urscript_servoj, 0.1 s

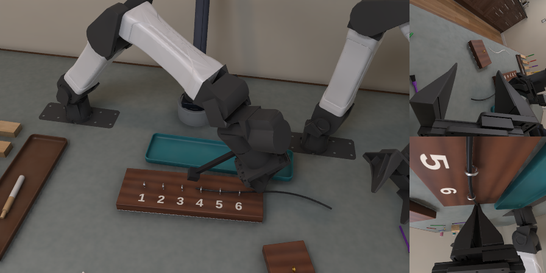R joints 63 40 72 43 67 -40, 253 176 39, -17 53 -83, -95 -32 -1, 2. L joints -61 5 131 68 27 101, 315 406 125, 68 -60 -42, -33 -76 55, 75. Camera 799 140 702, -71 -10 -70, -16 99 2
servoj([1.1063, 0.6942, 1.2613, 0.7427, 1.1716, -0.6956]) # right
rq_move(249) # right
servoj([-1.0602, 0.0905, 2.2914, 1.1828, 0.4753, 1.7545]) # left
rq_move(0) # left

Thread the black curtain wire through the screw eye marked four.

servoj([1.1053, 0.6942, 1.2613, 0.7441, 1.1687, -0.7052]) # right
rq_move(255) # right
